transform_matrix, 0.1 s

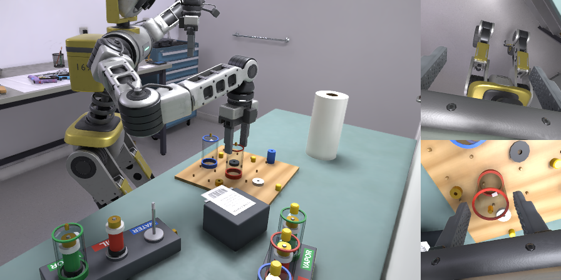R 401 -304 103, 0 0 -100, 65 76 0, 58. L 255 115 287, 0 0 -100, 0 -100 0, 110. Base. Camera 311 -1145 476, 2 92 -39, 100 0 5
right matrix: -0.758 0.652 -0.001 0.401 0.652 0.758 -0.001 -0.304 0.000 -0.001 -1.000 0.103; gripper: 0.058
left matrix: 1.000 0.000 -0.001 0.255 0.000 -1.000 -0.001 0.115 -0.001 0.001 -1.000 0.287; gripper: 0.110
base: 0.000 0.000 0.000

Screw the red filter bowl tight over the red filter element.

right matrix: -0.758 0.652 0.000 0.401 0.652 0.758 0.000 -0.304 -0.001 0.000 -1.000 0.090
